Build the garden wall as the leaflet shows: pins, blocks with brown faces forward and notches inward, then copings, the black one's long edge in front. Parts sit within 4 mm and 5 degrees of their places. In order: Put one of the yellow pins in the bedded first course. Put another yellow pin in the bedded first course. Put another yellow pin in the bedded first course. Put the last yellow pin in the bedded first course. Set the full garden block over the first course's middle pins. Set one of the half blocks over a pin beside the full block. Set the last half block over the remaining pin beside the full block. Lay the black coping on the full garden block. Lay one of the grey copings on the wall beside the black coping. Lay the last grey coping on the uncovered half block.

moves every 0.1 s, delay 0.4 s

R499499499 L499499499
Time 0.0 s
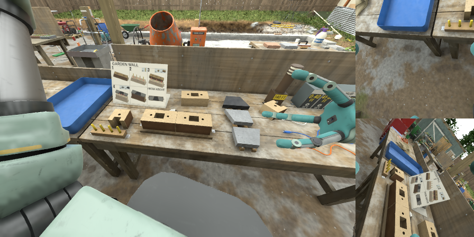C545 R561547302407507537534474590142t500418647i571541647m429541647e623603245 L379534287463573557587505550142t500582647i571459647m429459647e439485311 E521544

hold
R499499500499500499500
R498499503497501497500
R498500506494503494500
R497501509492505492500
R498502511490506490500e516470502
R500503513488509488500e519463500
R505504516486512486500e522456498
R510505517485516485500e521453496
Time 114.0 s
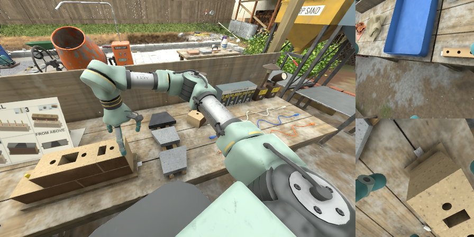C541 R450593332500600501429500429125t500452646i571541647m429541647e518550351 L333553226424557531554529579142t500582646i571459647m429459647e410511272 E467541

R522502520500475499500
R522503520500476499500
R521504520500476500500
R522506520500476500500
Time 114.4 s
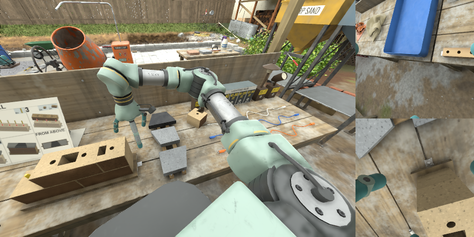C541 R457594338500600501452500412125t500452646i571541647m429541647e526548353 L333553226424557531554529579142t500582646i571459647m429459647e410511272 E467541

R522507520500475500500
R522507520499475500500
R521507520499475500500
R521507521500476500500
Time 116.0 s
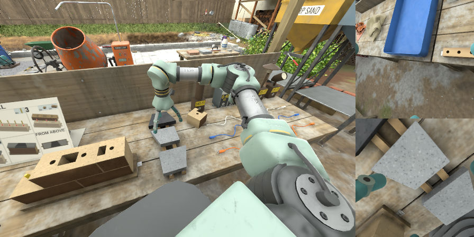C541 R485602363500600500561500421125t500452646i571541647m429541647e557545354 L333553226424557531554529579142t500582646i571459647m429459647e409511272 E467541

R522508520500476499500
R521508520500475500500
R522508520500475500500
R521508520500475500500
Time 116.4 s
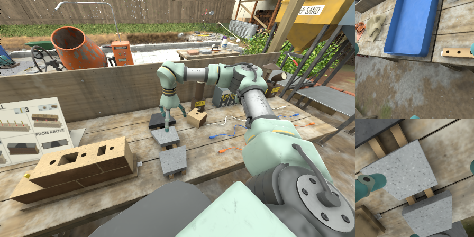C541 R493604369500600500581500442125t500452646i571541647m429541647e562545353 L333553226424557531554529579142t500582646i571459647m429459647e409511272 E467541

R522508521500475500500
R522508520500475500500
R522508520500475500500
R521508520500476500500
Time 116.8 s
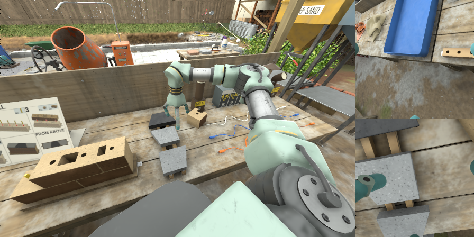C541 R499606375500600500593500464125t500452646i571541647m429541647e566545352 L333553226424557531554529579142t500582646i571459647m429459647e409511272 E467541

R521508520500476500500
R521508520500475500500
R522508521500475500500
R522508520500475500500
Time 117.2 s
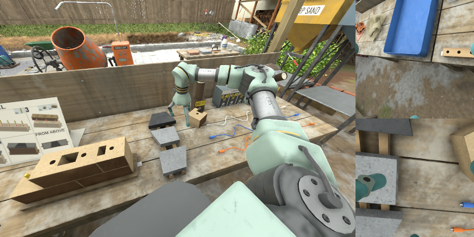C541 R507609382500600500600500496125t500452646i571541647m429541647e570546350 L333553226424557531554529579142t500582646i571459647m429459647e409511272 E467541

R522508520500476500500
R521508520500475500500
R521508521500475500500
R522508520500475500500
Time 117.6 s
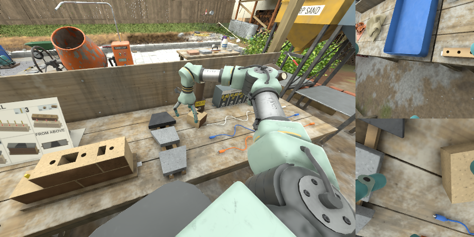C541 R514611388500600500598500521125t500452646i571541647m429541647e572546350 L333553226424557531554529579142t500582646i571459647m429459647e409511272 E467541

R521508520500476500500
R520508519500477500500
R518507517500480500500
R514505513500484500500
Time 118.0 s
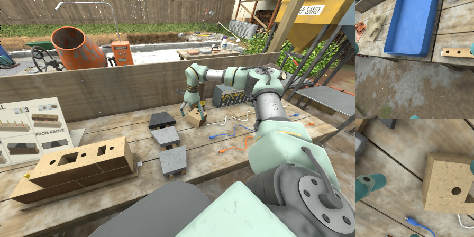C541 R521614394500600500588500548125t500452646i571541647m429541647e574547349 L333553226424557531554529579142t500582646i571459647m429459647e409511272 E467541

R509504509500489500500
R505503506
hold
hold
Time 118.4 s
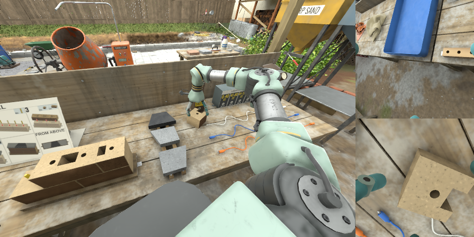C541 R528616400499600500570501572125t500452646i571541647m429541647e574548349 L333553226424557531554529579142t500582646i571459647m429459647e409511272 E467541

hold
hold
hold
hold
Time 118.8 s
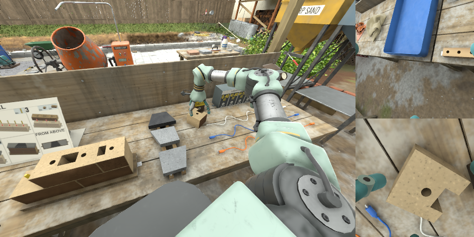C541 R530617402500600500564500577125t500452646i571541647m429541647e574548349 L333553226424557531554529579142t500582646i571459647m429459647e409511272 E467541

R500502502
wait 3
R500505501
R500510500
R499519499500500499500
R500527500
R500531500
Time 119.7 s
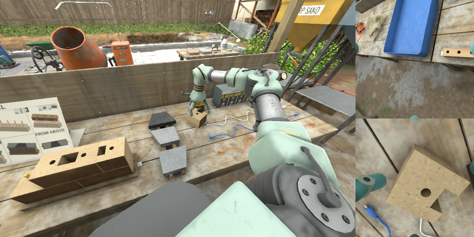C541 R530617402500600500564500577125t500452646i571541647m429541647e574548349 L333553226424557531554529579142t500582646i571459647m429459647e409511272 E467541

R500531501
R500524501
R500516502
R500509502
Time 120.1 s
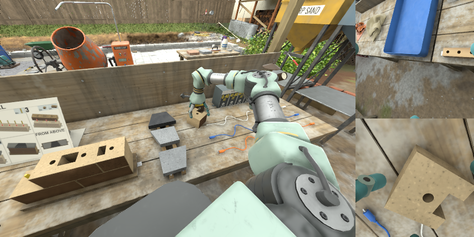C541 R530623401501600500564500577125t500452646i571541647m429541647e574552350 L333553226424557531554529579142t500582646i571459647m429459647e409511272 E467541

hold
R500502501
hold
hold
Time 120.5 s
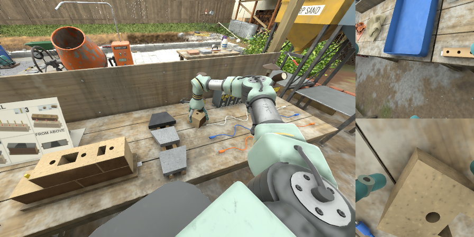C541 R530630401501600500564500576125t500452646i571541647m429541647e573555350 L333553226424557531554529579142t500582646i571459647m429459647e409511272 E467541

Rt500486501i496498500m504498500
Rt500494501i490494500m510494500
hold
Rt500501500i491495499m509495499
Ri491495499m509495499
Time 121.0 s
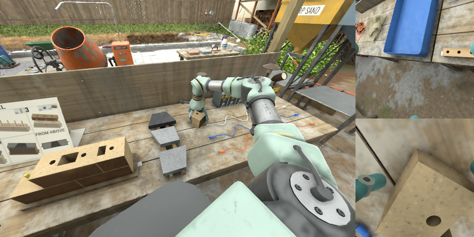C541 R530631401500600500564500577125t500452646i571540647m429541647e573555350 L333553226424557531554529579142t500582646i571459647m429459647e409511272 E467541

Ri490495500m509495500
Rt500488500i490494500m500501500
Rt500494500i494498501m506497501
Rt500507501i481490501m520489501
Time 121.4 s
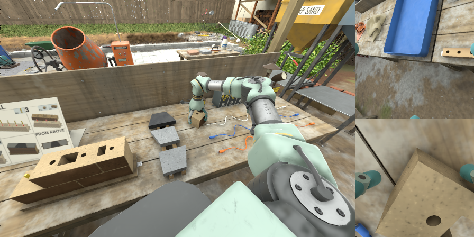C541 R530631401500600500564500577109t500445647i557533647m442533647e573555350 L333553226424557531554529579142t500582646i571459647m429459647e409511272 E467541

Rt500525498i466481496m537480496
Rt500532496i455475491m546475491
hold
Rt500510498
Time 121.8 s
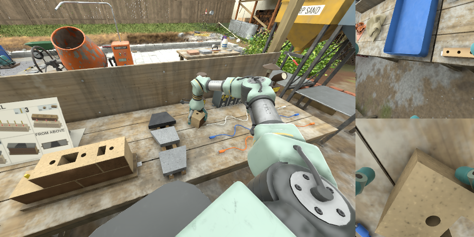C541 R530631401501600500564500576109t500440647i555531647m443531647e573555350 L333553226424557531554529579142t500582646i571459647m429459647e409511272 E467541

hold
Rt500509498m545483491
Ri455484491
Rm546484491
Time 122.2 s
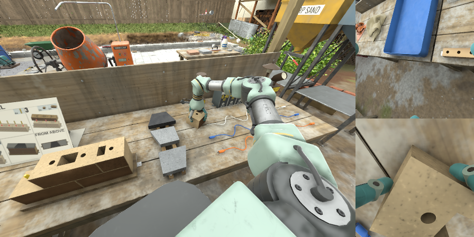C541 R530631401501600500564499576089t500462646i555523647m445524647e573555350 L333553226424557531554529579142t500582646i571459647m429459647e409511272 E467541

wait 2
R498500501
R498498501
R499493501
R499487501m546485491
R499478501
R499468502t500511497
R499460502m545486491
R500453502i455486491
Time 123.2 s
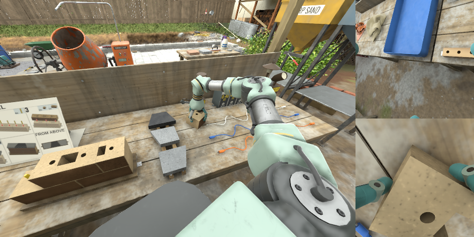C541 R530631401500600500564500576089t500461646i554522647m445523647e573555350 L333553226424557531554529579142t500582646i571459647m429459647e409511272 E467541

R500454502
R500459501
R500470501
R500479501
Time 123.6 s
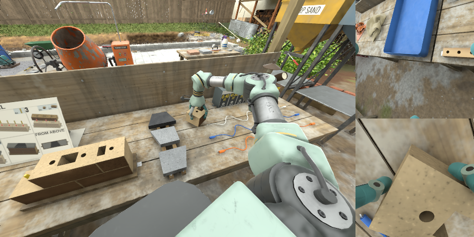C541 R530621401500600500564500577089t500460646i555521647m446522647e574549349 L333553226424557531554529579142t500582646i571459647m429459647e409511271 E467541

R500487502
hold
Ri454487490
hold
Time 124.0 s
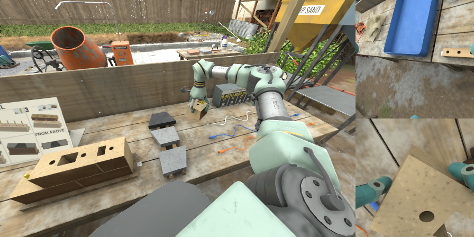C541 R530610401500600500564500577089t500460646i555521647m446522647e575545349 L333553226424557531554529579142t500582646i571459647m429459647e409511271 E467541

hold
B501502504
B505507514
B510516529
B515525545
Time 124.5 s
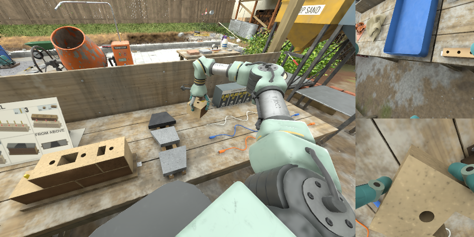C541 R530608401500600500564500577089t500460646i555521647m446522647e574543348 L333553226424557531554529579142t500582646i571459647m429459647e409511271 E467541

Rm546487490 B518532558
B521538568
B522542575
B523544579
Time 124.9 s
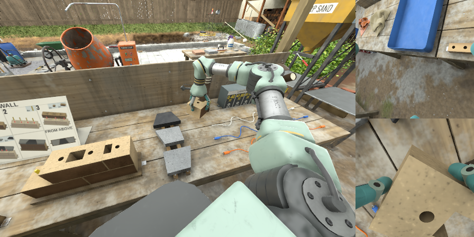C541 R528608401500600499565501576089t500461646i554522647m445522647e571543347 L331552226424557531554529579142t500582646i571459647m429459647e405511270 E467541

R501490492 B523543578
B522541573
B520536565
B517529554
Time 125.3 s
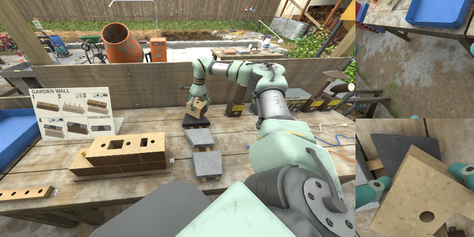C542 R529609399500600499564501577089t500461646i555522647m445523647e580542342 L332553224424557530554529579142t500582646i571459647m429459647e410510268 E467541

B513521540
B508513525
hold
hold
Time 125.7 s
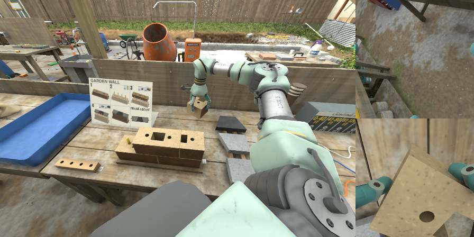C542 R530608399500600500564500577089t500461646i555522647m445522647e577542345 L333553224424557531554529579142t500582646i571459647m429459647e408509267 E467541

hold
hold
Rm547487490
hold
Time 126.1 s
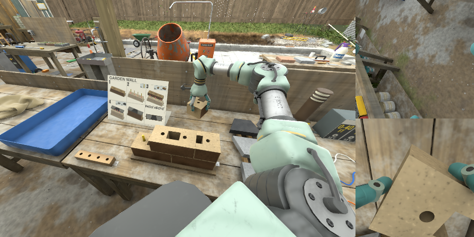C542 R530608399501600499564500576089t500461646i555522647m445523647e577542345 L333553224424557531554529579142t500582646i571459647m429459647e408509267 E467541

hold
Ri454487490
hold
hold
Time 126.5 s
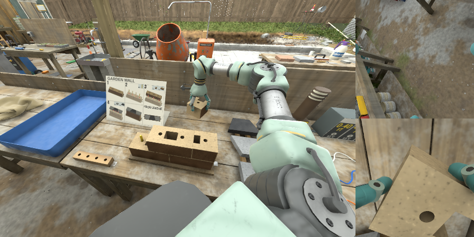C542 R529608399500600499564500577089t500461646i555522647m445523647e575542345 L332552224424557531554529579142t500582646i571459647m429459647e407510267 E467541

hold
hold
R496492495501501500500
R492490492501503500500
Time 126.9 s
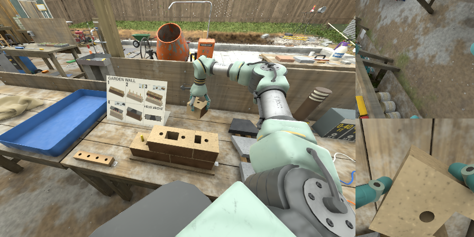C542 R529608399500600499564500577089t500461646i555522647m445523647e575543345 L332552224424557531554529579142t500582646i571459647m429459647e407509267 E467541

R484486487501506500500
R477482483500508499500
R466477477500512499500
R459472472500514499500
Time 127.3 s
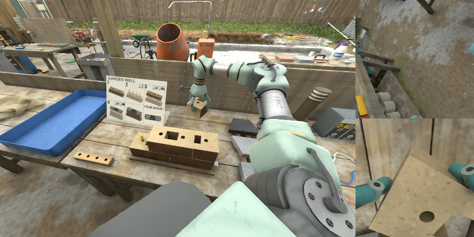C542 R528608398500600500565500576089t500461646i555522647m445523647e575542345 L332552224424557531554529579142t500582646i571459647m429459647e407509267 E467541

R451469467501517500500
R448467464501519500500
R446466462500520500500t500510498i453487490
R446466462500520500500
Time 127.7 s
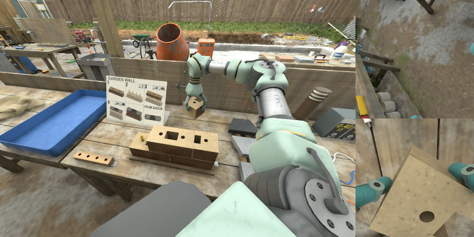C542 R519603392500600499574500567089t500461646i555522647m445523647e572540345 L332552224424557531554529579142t500582646i571459647m429459647e407509267 E467541

R445467462500520500500
R445468462500520500500
R444470462500520500500
R444473461500521499500
